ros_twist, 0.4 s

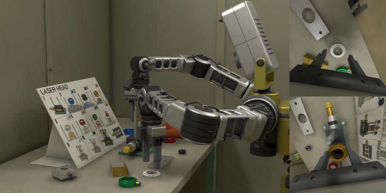R 492 11 124, 0 0 -100, 100 -1 0, 55. L 356 286 48, 0 0 -100, -70 72 0, 68. Base. Camera -50 1498 441, 33 -93 -14, -94 -33 0

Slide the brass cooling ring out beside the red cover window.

right_twist: {linear: {x: -0.009, y: 0.000, z: 0.004}, angular: {x: 0.00, y: 0.00, z: 0.00}}
right_gripper: {position: 0.045}
left_twist: {linear: {x: 0.000, y: 0.000, z: 0.002}, angular: {x: 0.00, y: 0.00, z: 0.00}}
left_gripper: {position: 0.068}
cmd_vel: {linear: {x: 0.000, y: 0.000}, angular: {z: 0.000}}
